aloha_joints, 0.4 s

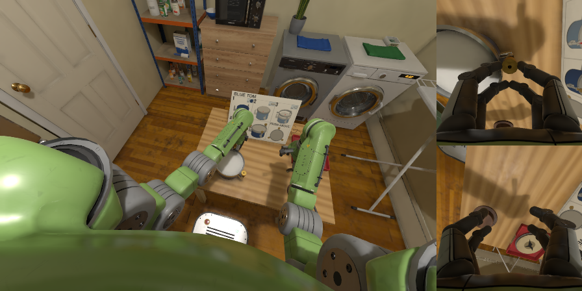R joints 6 -16 63 66 120 148 89, 479 -240 960, 0 0 -100, 91 41 0, 70, tips 18 -43 146, 18 43 147, -18 43 147, -18 -43 146. L joints -20 13 43 37 37 -112 -140, 553 24 870, 0 0 -100, 96 -29 0, 23, tips 20 20 147, 18 -19 147, -18 -7 143, -18 7 143. Torso joints 792. Base. Camera 100 17 1622, 49 13 -86, 26 -97 0
[-0.350, 0.219, 0.749, 0.640, 0.645, -1.962, -2.438, 0.18, 0.020, 0.020, 0.147, 0.018, -0.019, 0.147, -0.018, -0.007, 0.143, -0.018, 0.007, 0.143, 0.107, -0.272, 1.096, 1.144, 2.093, 2.582, 1.561, 0.55, 0.018, -0.043, 0.146, 0.018, 0.043, 0.147, -0.018, 0.043, 0.147, -0.018, -0.043, 0.146, 0.792, 0.000, 0.000, 0.000]

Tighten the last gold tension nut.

[-0.342, 0.178, 0.831, 0.657, 0.690, -2.048, -2.402, 0.25, 0.019, 0.026, 0.146, 0.018, -0.025, 0.147, -0.018, -0.016, 0.144, -0.018, 0.016, 0.144, 0.106, -0.272, 1.096, 1.145, 2.093, 2.582, 1.561, 0.56, 0.018, -0.044, 0.146, 0.018, 0.044, 0.146, -0.018, 0.043, 0.147, -0.018, -0.042, 0.147, 0.792, 0.000, 0.000, 0.000]
